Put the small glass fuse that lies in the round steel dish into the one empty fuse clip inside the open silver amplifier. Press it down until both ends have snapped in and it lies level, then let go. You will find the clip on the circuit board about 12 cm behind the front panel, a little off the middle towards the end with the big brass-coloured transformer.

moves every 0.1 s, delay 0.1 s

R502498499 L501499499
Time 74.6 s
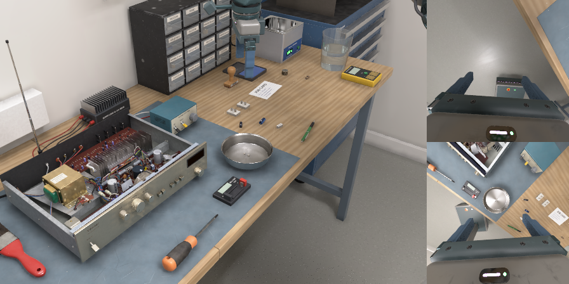C535 R519619503500600500486500599110e587521545 L475673317500600500486500599110e563637330

hold
R502499501
R502501503500501500500
R502503506500503501500
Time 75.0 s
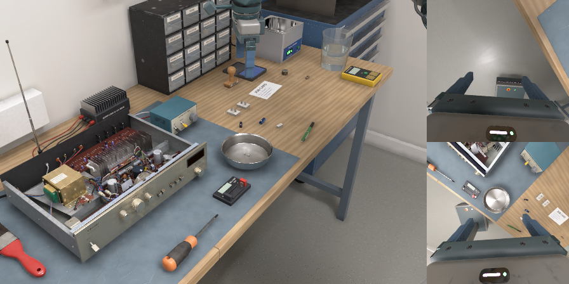C535 R519619503500600500486500599110e588522546 L475673317500600500486500599110e563637330

R503505509500504501500
R503507512500505501500
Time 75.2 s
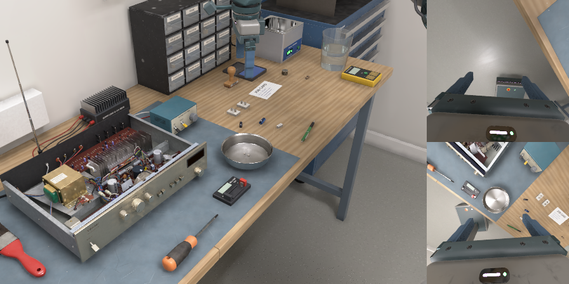C535 R519620504500600500488500599110e589525548 L475673317500600500486500599110e563637330

R504509514500506501500
R504512515500507501500
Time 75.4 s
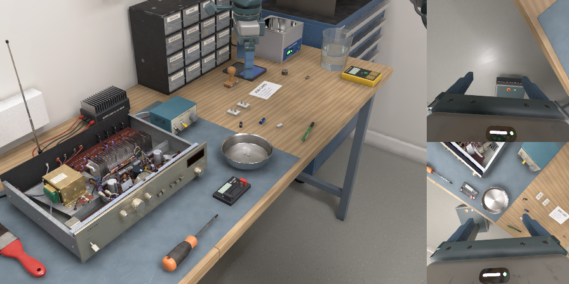C535 R519622507499600500491500600110e591530551 L475673317500600500486500599110e563637330

R504515516500508502500
R504518517501509502500
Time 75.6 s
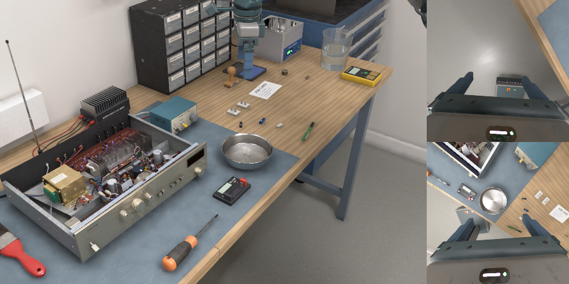C535 R520624509499600499495500600110e594538554 L475673317500600500486500599110e563637330

R504521516501510502500
R504524515500511501500
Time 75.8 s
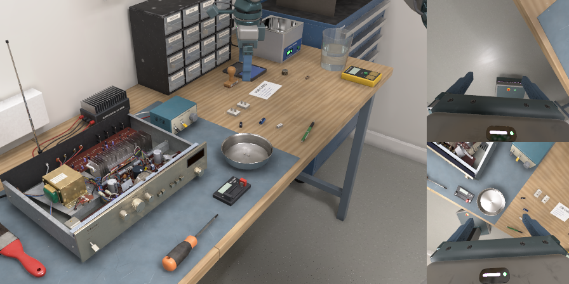C535 R520627512497600500500500600110e597548558 L475673317500600500486500599110e563637330

R504527513500512501500e513562510
R503529511500513501500e514568506
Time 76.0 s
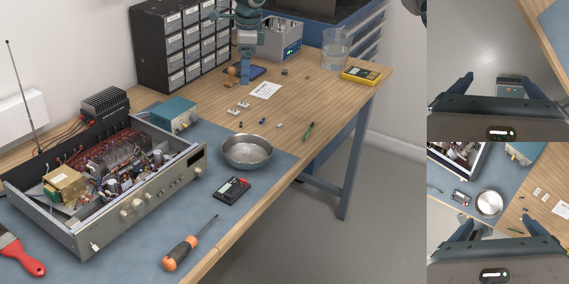C535 R520632515497600500507501600110e599559559 L475673317500600500486500599110e563637330

R503530508501514501500e513572501
R503531504501515501500e511574496
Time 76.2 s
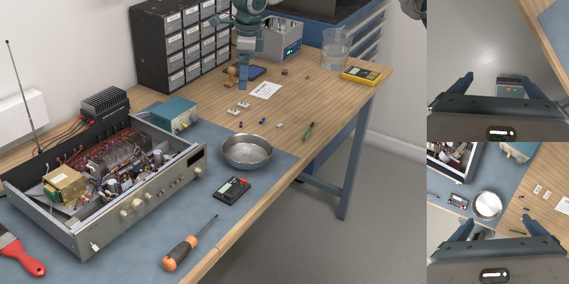C535 R520637517496600500515501599110e601571560 L475673317500600500486500599110e563637330

R503532500500515501500
R502533496500515500500
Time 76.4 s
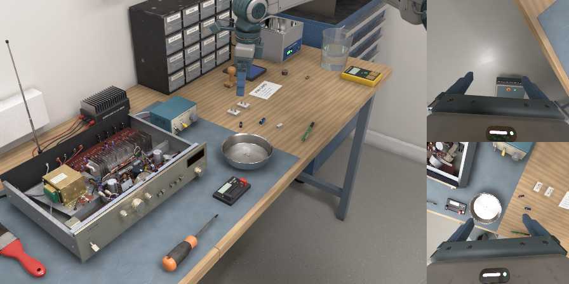C535 R520643518496600500523501597110e603582559 L475673317500600500486500599110e563637330

R502532492500514500500
R501531488500514499500
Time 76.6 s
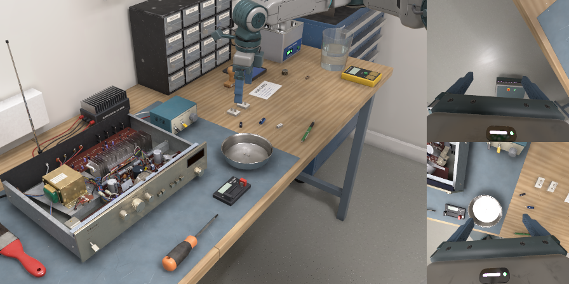C535 R520649517496600500532501595110e604595557 L475673317500600500486500599110e563637330

R500529486500514499500
R499526483500513499500
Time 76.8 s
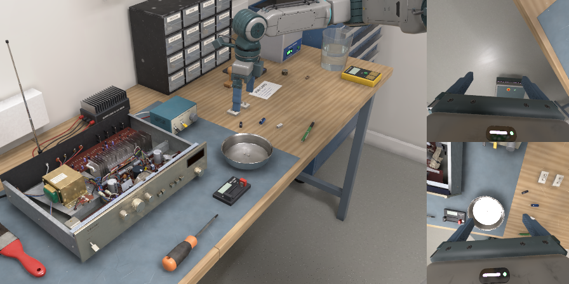C535 R520654515496600501540501592110e604607553 L475673317500600500486500599110e563637330

R500523482500512499500
R500520481500511499500
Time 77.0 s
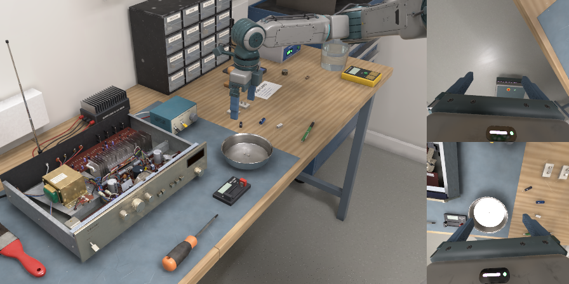C535 R519659512497600501547501588110e603616548 L475673317500600500486500599110e563637330

R500517482499510499500
R500514483499509499500
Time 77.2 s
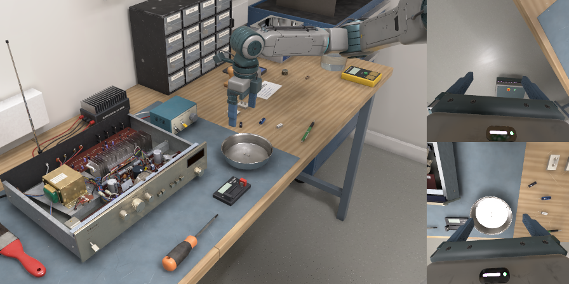C535 R519663509498600501553501585110e603624543 L475673317500600500486500599110e563637330

R500511485500507498500
R500508488500505499500
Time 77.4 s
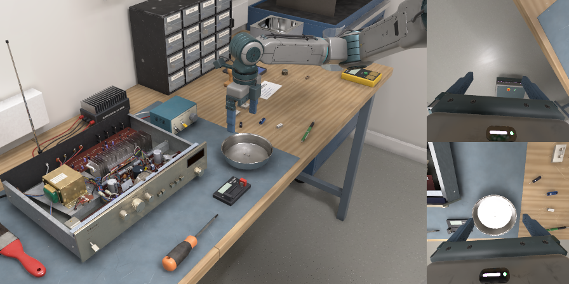C535 R519665507499600500557501582110e602629540 L475673317500600500486500599110e563637330

R500505491500504499500
R501502494
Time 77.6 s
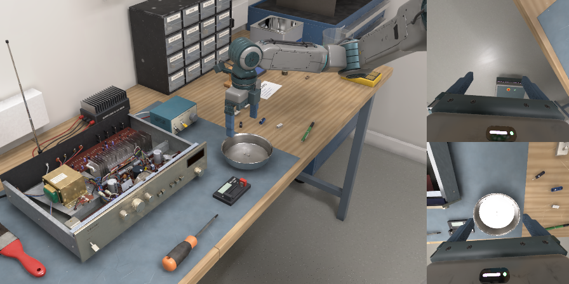C535 R519667505500600500559500581110e601632537 L475673317500600500486500599110e563637330

hold
hold
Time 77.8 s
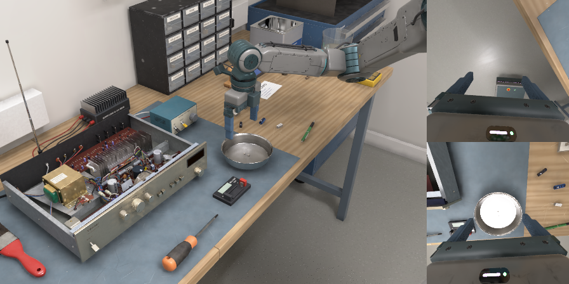C535 R519667504500600500560500580110e601633536 L475673317500600500486500599110e563637330

hold
hold
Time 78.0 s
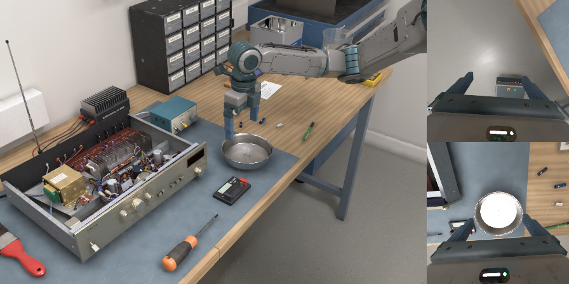C535 R519667504500600500560500580110e601633536 L475673317500600500486500599110e563637330

hold
R502498499
R503497499
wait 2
